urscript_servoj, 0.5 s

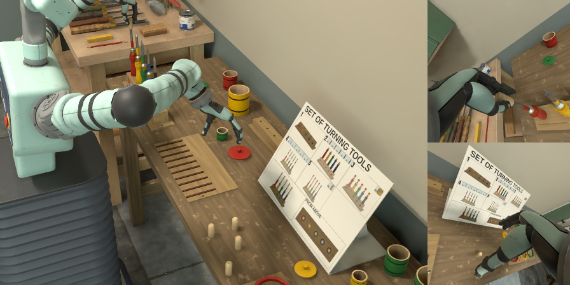R joints 133 88 -120 126 -134 92 -106, 463 -323 265, 0 0 -100, 78 -63 0, 81, tips 13 -10 103, 18 89 104, 3 90 105. L joints 23 74 21 112 104 -128 86, 444 480 286, 0 0 -100, -90 -44 0, 10, tips 13 -26 104, 20 -49 105, 6 -50 105. Torso joints 236. Base. Camera -58 -1475 1146, 32 75 -58, 92 -40 0
servoj([2.3226, 1.5433, -2.0992, 2.2007, -2.3375, 1.6071, -1.8543]) # right
rq_move(0) # right
set_thumb([0.013, -0.010, 0.103]) # right
set_index([0.018, 0.089, 0.104]) # right
set_middle([0.003, 0.090, 0.105]) # right
servoj([0.3951, 1.2958, 0.3668, 1.9577, 1.8152, -2.2310, 1.5004]) # left
rq_move(222) # left
set_thumb([0.013, -0.026, 0.104]) # left
set_index([0.020, -0.049, 0.105]) # left
set_middle([0.006, -0.050, 0.105]) # left
set_torso([0.236])
set_base([0.000, 0.000, 0.0000])

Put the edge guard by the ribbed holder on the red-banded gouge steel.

servoj([2.3211, 1.5427, -2.0995, 2.2006, -2.3380, 1.6058, -1.8531]) # right
servoj([0.3629, 1.2254, 0.3787, 1.9854, 1.7514, -2.2308, 1.4820]) # left
rq_move(255) # left
set_thumb([0.015, -0.038, 0.101]) # left
set_index([0.019, -0.042, 0.103]) # left
set_middle([0.005, -0.045, 0.103]) # left
